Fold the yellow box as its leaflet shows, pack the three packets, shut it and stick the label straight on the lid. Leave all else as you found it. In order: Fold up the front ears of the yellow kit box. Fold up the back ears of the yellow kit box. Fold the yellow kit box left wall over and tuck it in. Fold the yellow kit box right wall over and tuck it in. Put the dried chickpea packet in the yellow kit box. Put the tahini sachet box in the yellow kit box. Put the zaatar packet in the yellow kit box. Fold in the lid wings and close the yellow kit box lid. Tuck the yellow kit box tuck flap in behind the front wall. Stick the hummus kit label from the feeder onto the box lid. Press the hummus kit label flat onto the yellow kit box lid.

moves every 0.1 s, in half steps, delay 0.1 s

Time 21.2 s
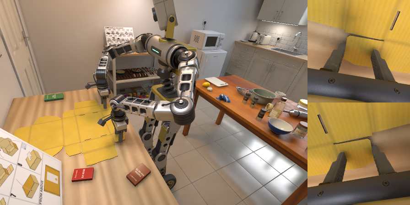C532 R434652472502600496454505589051e428586546 L470651403498600504454495588051e535582372

R509474485 L493474514
R510472483 L490472517
R511472480 L490472522
R512474478 L488474522
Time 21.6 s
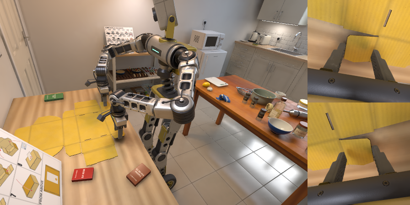C532 R434646471502600496454505589051e427584545 L469646405498600504453495588052e534580372

R512480478 L490482522
R505500491 L497502508
R497522508 L504522494
R494534516 L507532486
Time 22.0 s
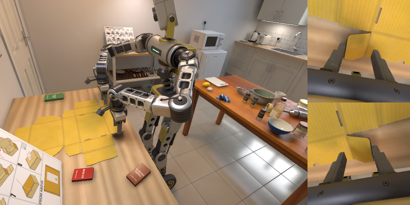C532 R436642468502600496454505589051e427583542 L468642407498600504454495588051e533579372

R493532514 L507530486
R494520516492500497500e502500530 L507520486508500503500
R492510516487500495500 L508510484513500505500e531492491
R493512514481500491500 L509514485519500509500
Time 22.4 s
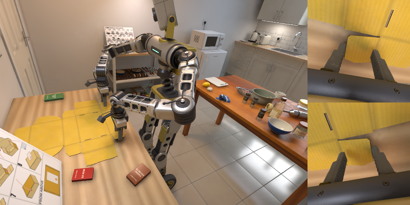C532 R434648472503600493454507588050e428585547 L470648403497600507454493588050e537581371

R498520505477500486500 L504520494523500514500
R505512491477500486500 L496512510522500512500
R509498479481500491500 L487496521520500511500
R510478478489500494500 L488478522
